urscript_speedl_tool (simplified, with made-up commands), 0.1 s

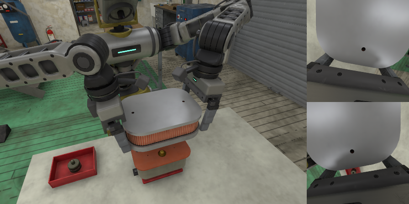R -92 308 303, 13 99 5, 30 1 -95, 110. L 104 306 365, -14 99 -3, -30 -1 95, 110. Base. Camera 521, -2 59 81, 100 3 0

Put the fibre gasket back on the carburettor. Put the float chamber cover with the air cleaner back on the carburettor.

right: speedl(in_tool([0.000, 0.000, 0.000, 0.00, 0.00, 0.00]), a=5)
right: rq_move(1)
left: speedl(in_tool([0.003, 0.000, 0.004, 0.00, 0.00, 0.00]), a=5)
left: rq_move(0)
set_base([0.000, 0.000, 0.00])
